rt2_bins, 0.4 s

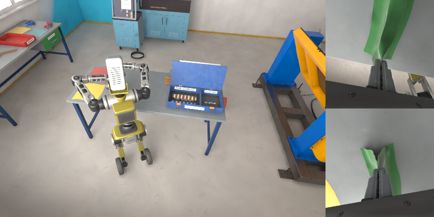R 509 -81 115, 0 0 -100, -50 -86 0, 2. L 326 32 116, -1 0 -100, -50 -87 0, 2. Base. Camera -1125 105 1386, 63 -27 -73, -37 -93 2

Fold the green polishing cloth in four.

0 115 138 157 128 128 128 255 114 136 157 128 128 128 255 128 128 128
